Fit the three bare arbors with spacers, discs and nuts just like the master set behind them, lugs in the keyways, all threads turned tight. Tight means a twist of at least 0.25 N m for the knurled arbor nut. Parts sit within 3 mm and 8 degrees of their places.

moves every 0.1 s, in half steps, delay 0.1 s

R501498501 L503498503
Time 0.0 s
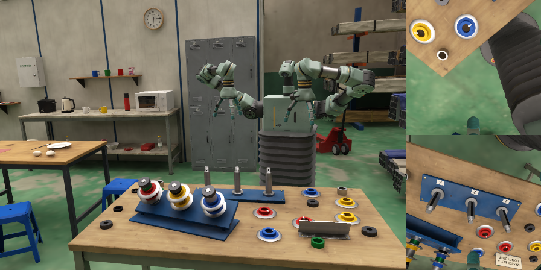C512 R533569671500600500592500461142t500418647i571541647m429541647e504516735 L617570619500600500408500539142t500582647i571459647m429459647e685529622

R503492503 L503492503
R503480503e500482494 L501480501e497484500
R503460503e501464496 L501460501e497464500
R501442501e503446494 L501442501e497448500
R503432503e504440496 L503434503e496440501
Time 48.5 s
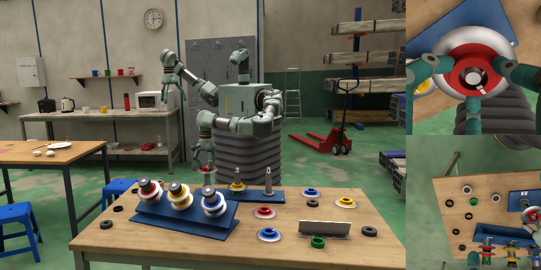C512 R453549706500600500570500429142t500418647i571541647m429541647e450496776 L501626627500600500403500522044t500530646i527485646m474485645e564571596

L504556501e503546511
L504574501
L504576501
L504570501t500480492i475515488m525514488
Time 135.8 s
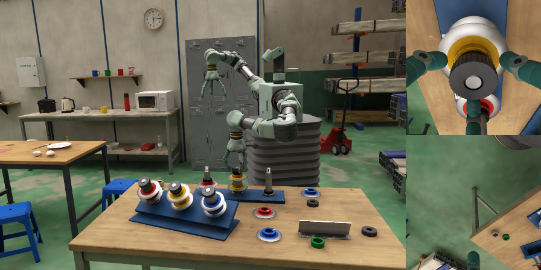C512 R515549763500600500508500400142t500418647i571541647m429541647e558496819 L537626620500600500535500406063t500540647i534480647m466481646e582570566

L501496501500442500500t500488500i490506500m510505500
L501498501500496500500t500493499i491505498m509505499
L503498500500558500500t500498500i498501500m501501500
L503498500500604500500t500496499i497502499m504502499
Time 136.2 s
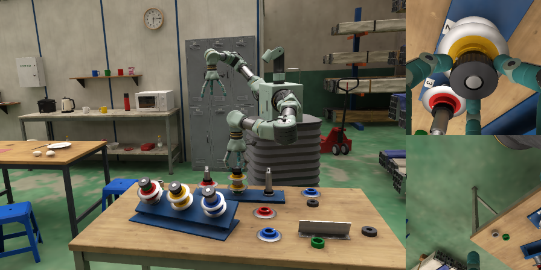C512 R515548763500600500508500400142t500418647i571541647m429541647e558496819 L537626620500600500569500428049t500532647i528484646m471484646e582571566

L503498500500630500500t500484496i484510494m517509494
L501498501499642501500t500475490i471517485m530516485
L501496501499644501500t500472487i467519480m534519480
L503496503500646500500t500474488i469518482m532518482
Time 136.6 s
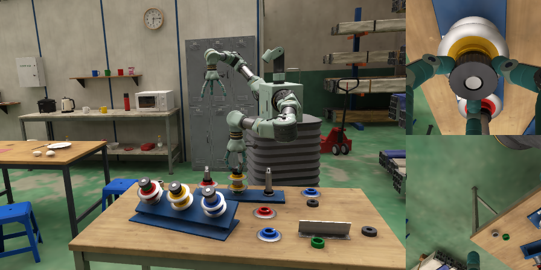C512 R515548763500600500508500400142t500418647i571541647m429541647e558496819 L537626620500600500512500401044t500530646i526485646m473485646e582569566

L503496503500646500500t500476489i471517484m530517484
L503496503500646500500t500477490i472517485m529516485
L503496503500644500500i473516485m528515485
L503496503500644500500t500478491i474516486m528515486
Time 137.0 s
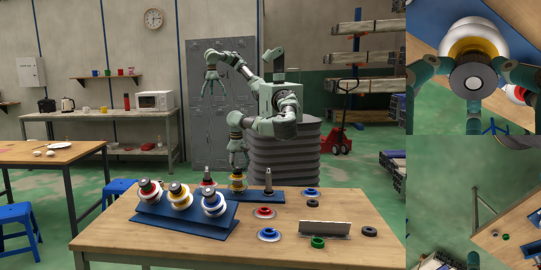C512 R515548763500600500508500400142t500418647i571541647m429541647e558496819 L537627619500600500435500424044t500530646i525485646m473485646e582566565

L503496503500644500500m527514486e490478502
L503496503500646500500
L504496504500646500500t500479491i474515487m527514487
L504496504500646500500
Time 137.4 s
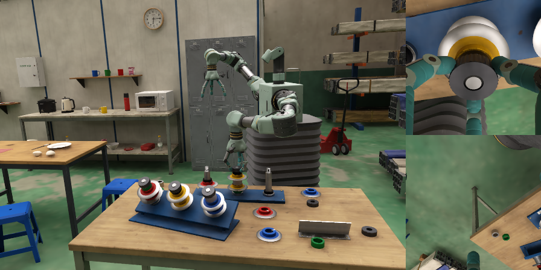C512 R515548763500600500508500400142t500418647i571541647m429541647e558496819 L537627619500600500400500495044t500530646i525485646m473485646e581563565

L504496504500646500500
L506496503500646500500m526514487
L506496503500644500500
L504496501500644500500
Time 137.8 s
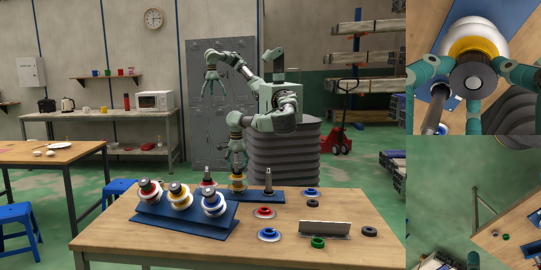C512 R515548763500600500508500400142t500418647i571541647m429541647e558496819 L537627620500600500429500571044t500530646i526485646m473485646e581561565

L504496501500644500500
L504496501499646499500
L504496501499646499500
L504496501500646500500e493482502
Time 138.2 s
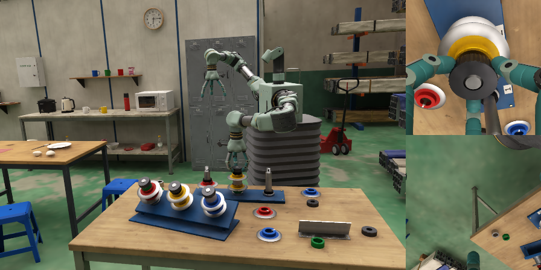C512 R515548763500600500508500400142t500418647i571541647m429541647e558496819 L537627620500600500503500600044t500530646i526485646m473485646e580559565

L504494501500644500500
L504494501500644500500
L504494501500646500500
L503494500500646500500
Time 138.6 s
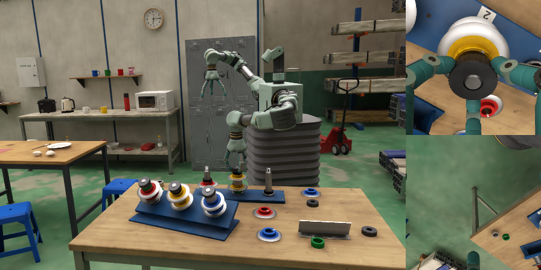C512 R515548763500600500508500400142t500418647i571541647m429541647e558495819 L537627620500600500576500565044t500529646i526485646m473485646e580556565

L503494500500646500500
L503494500499638499500
L503494500499600499500t500480492i474514487m525515488
hold
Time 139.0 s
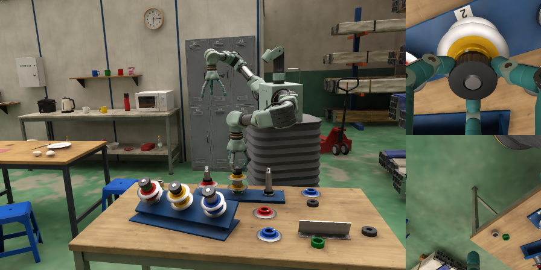C512 R515548763500600500508500400142t500418647i571541647m429541647e558496819 L537627620500600500599500489044t500529646i526485646m473485646e580555565

hold
hold
hold
hold
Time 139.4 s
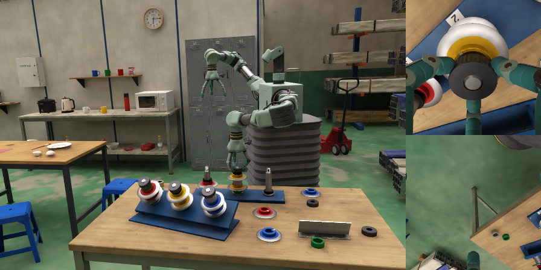C512 R515548763500600500508500400142t500418647i571541647m429541647e558496819 L537627620500600500594500466044t500529646i525484646m473485646e579554565

L501496501499484501500t500490497i487508495m513508495
L501496501499464501500t500501500i499500500m501500500
L501498501500428500500t500501500i501499500m499499500
L503498500500398500500t500502500i502498500m498499500e497502500
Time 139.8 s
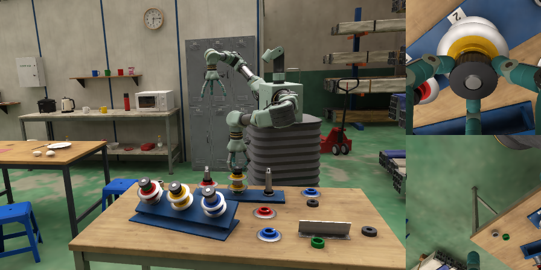C512 R515548763500600500508500400142t500418647i571541647m429541647e558496819 L537627620500600500597500477046t500531646i527484646m472484646e579554565

L503498500500376500500t500503500i502498500m497499500
L503498500500366500500t500507500i506496500m493497500
L501498501501362501500t500508500i506496500
L501498501501362501500t500505500i505497500m496498500
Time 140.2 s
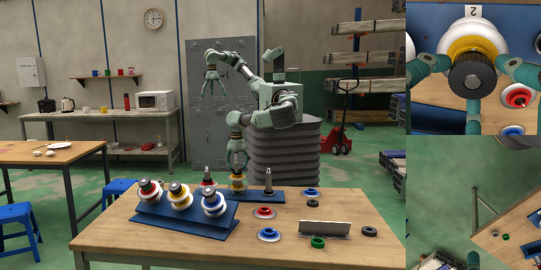C512 R515548763500600500508500400142t500418647i571541647m429541647e558496819 L537627620500600500590500544057t500536647i531482646m468482647e579555565

L501498501499362501500i502499500m499499500
L503498500500362500500i501500500
L504498501500362500500
L501498501500362500500
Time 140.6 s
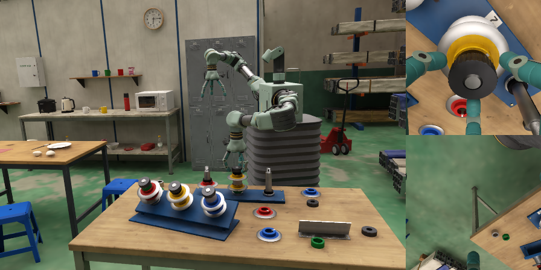C512 R515548763500600500508500400142t500418647i571541647m429541647e558496819 L537627620500600500533500595063t500540647i534480646m465480646e580558565

L501496501500362500500
L501496501499362501500
L501498501499362501500
L503498500500364500500e499508501
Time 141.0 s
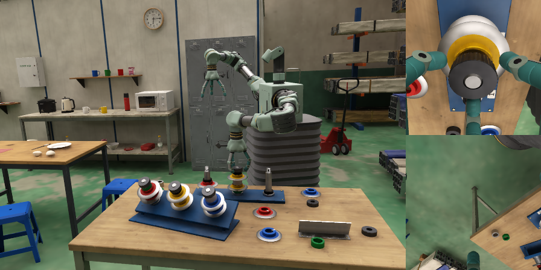C512 R515548763500600500508500400142t500418647i571541647m429541647e558496819 L537627620500600500456500590063t500540647i534480646m465480646e581560565

L501498501501364501500
L503496500501362501500
L503496503500362500500
L504498501500362500500
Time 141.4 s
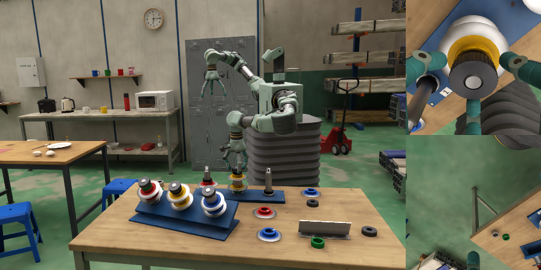C512 R515548763500600500508500400142t500418647i571541647m429541647e558496819 L537627620500600500406500533063t500540647i534480646m465480646e581562565

L501498501500362500500
L501498501500362500500
L501498501500362500500
L501498501500362500500
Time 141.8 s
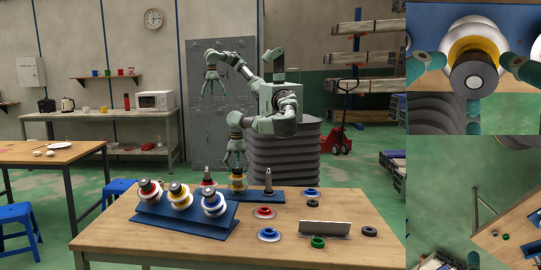C512 R515548763500600500508500400142t500418647i571541647m429541647e558496819 L537627620500600500410500456063t500540647i534480646m465480646e582564565

L501498501499362501500
L501498501499362501500
L503498500500362500500e499514504
L503496500500362500500
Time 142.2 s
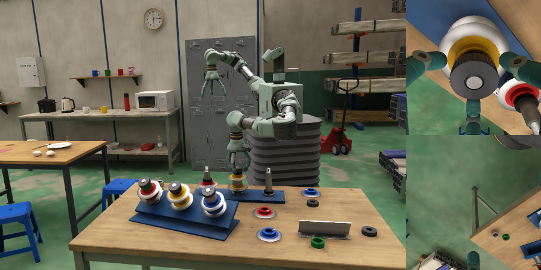C512 R515548763500600500508500400142t500418647i571541647m429541647e558496819 L537627620500600500467500406063t500540647i534480646m465480646e582567565

L503496500500362500500
L501498501500364500500
L501498501500374500500
L501498501500394500500t500496500i497502500m504502500
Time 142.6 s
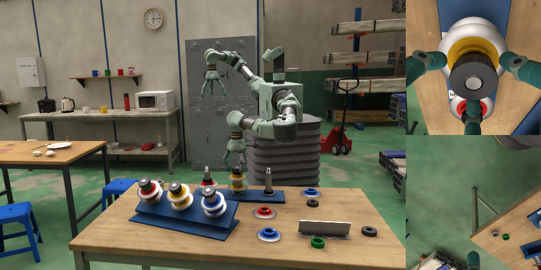C512 R515548763500600500508500400142t500418647i571541647m429541647e558495819 L537627620500600500543500410063t500540647i534480646m465480646e582570566

L501498501500444500500t500488500i490506500m510506500
L503498500500498500500t500493499i491505498m508505498
L501498501500558500500t500498500i498501500m502501500
L503496500500602500500t500501500i499501500
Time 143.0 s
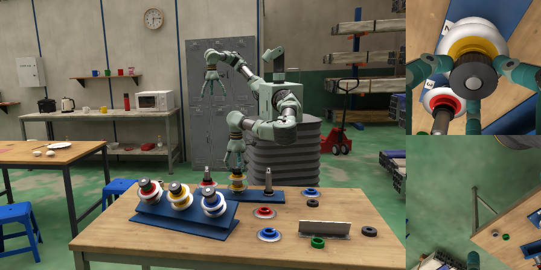C512 R515548763500600500508500400142t500418647i571541647m429541647e558496819 L537627620500600500567500426048t500532646i527484646m471484646e582572566

L501496501500630500500t500488497i488508496m514507496
L503496503500642500500t500477492i474516488m527515488
L503498503500644500500t500471487i467520480m534520480
L503498503500644500500t500473487i469519481m533518481
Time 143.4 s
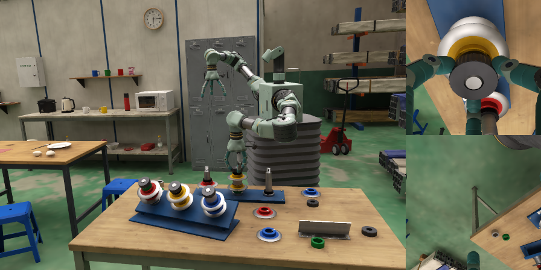C512 R515548763500600500508500400142t500418647i571541647m429541647e558496819 L537627620500600500502500400044t500530646i525485646m473485646e582569566

L501498501500644500500t500475488i471517483m531516483
L503496503500646500500t500476489i472517484m529516484e494476497
L503496503500646500500t500477490i473516485m528515485
L503496503500646500500
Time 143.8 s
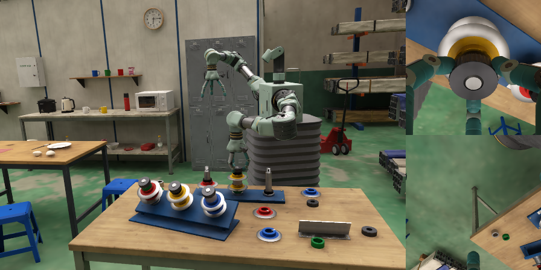C512 R515548763500600500508500400142t500418647i571541647m429541647e558496819 L537627620500600500428500431043t500530646i525485646m473485646e582566565

L503496503500646500500
L503496503500646500500
L503496503500644500500
L503496503500644500500
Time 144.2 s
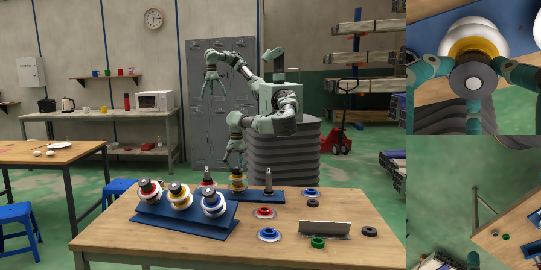C512 R515548763500600500508500400142t500418647i571541647m429541647e558496819 L537627620500600500400500506044t500530646i525485646m474485646e581563565

L503496503500644500500
L504496501500646500500
L504496501500646500500t500478491i474516486m528515486
L504496501499646499500
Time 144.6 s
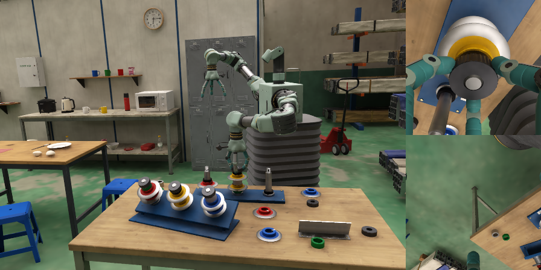C512 R515548763500600500508500400142t500418647i571541647m429541647e558496819 L537627620500600500437500577044t500530646i525485646m474485646e581561565

L504496501499644499500e492482500
L504496501500644500500
L504496501500644500500
L504496501500646500500
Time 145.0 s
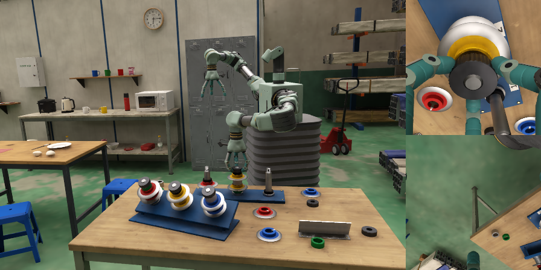C512 R515548763500600500508500400142t500418647i571541647m429541647e558495819 L537627620500600500514500599044t500530646i526485646m474485646e580559565

L504496501500646500500i474516486m527515486
L504496501500646500500m526515486
L504496501500646500500t500479491
L504496501500646500500
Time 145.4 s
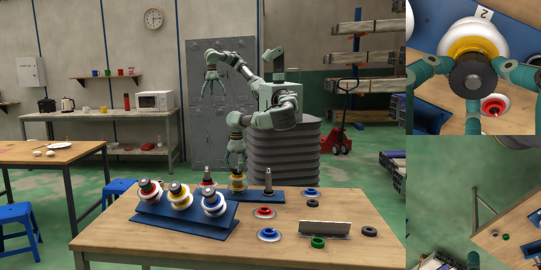C512 R515548763500600500508500400142t500418647i571541647m429541647e558495819 L537627620500600500582500557044t500529646i526485646m474485646e580557565

Re496502496 L504496501499644499500e490480502
L503494500499638499500
L503494500500600500500
hold
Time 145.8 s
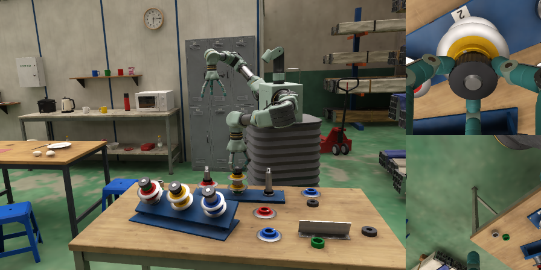C512 R515549763500600500508500400142t500418647i571541647m429541647e558496819 L537627620500600500598500480044t500529646i526485646m474485646e579554565

hold
hold
hold
hold
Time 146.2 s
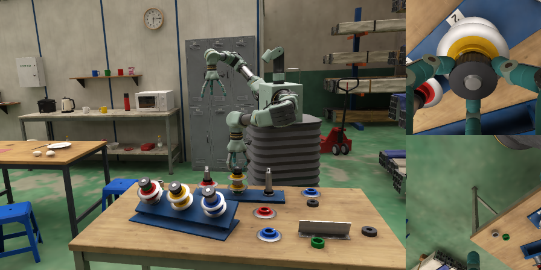C512 R515548763500600500508500400142t500418647i571541647m429541647e558496819 L537627620500600500594500465044t500529646i526485646m474485646e579553565

L501496501499484501500t500489496i486509494m514508494
L501498501499464501500t500499500i499500500m501500500
L503498503499428501500t500501500i501499500m499500500
L503498503500396500500t500503500i502498500m498499500
L501498501500374500500t500504500i502498500m497499500
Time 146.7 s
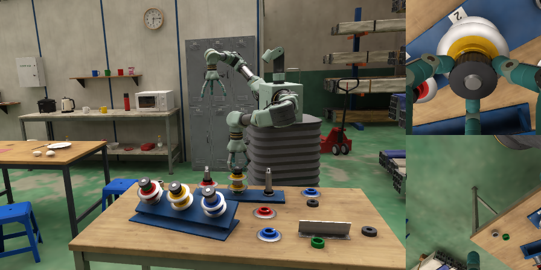C512 R515548763500600500508500400142t500418647i571541647m429541647e558496819 L537627620499600500598501482047t500531646i527484646m472483646e579554565

L501498501500366500500t500507500i506496500m494498500
L503498500500364500500t500507500i506496500m494498500
L503498500500364500500i505498500m496498500
L503498500501362501500
